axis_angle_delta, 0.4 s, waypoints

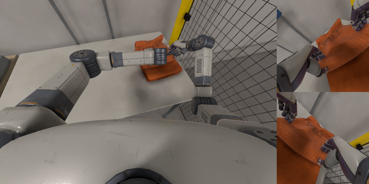R 665 -248 935, 19 11 -98, 84 49 22, 34, tips 15 22 125, 21 72 125, 4 71 126, -13 72 122, -27 74 110. L 596 -73 934, 20 5 -98, -94 -27 -21, 34, tips 15 -22 124, 21 -71 126, 4 -72 126, -12 -72 122, -28 -74 109. Base. Head 0 63. Camera 113 0 1409, 45 0 -89, 0 -100 0

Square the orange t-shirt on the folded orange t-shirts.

right position: -0.9 -0.3 -2.5; rotation: -0.42 0.81 -0.41 1.3; thumb: 0.0 0.0 0.0; index: 0.0 0.0 0.0; middle: 0.0 0.1 -0.1; ring: 0.0 0.0 0.0; little: 0.0 0.0 0.0
left position: -1.0 -0.2 -2.6; rotation: 0.00 0.89 -0.45 1.1; gripper: 3.4; thumb: 0.0 0.0 0.0; index: 0.0 -0.1 0.0; middle: 0.0 0.0 0.0; ring: 0.0 0.0 0.0; little: 0.0 0.0 0.0
base: 0.0 0.0 0.0
head: -0.1 -0.1
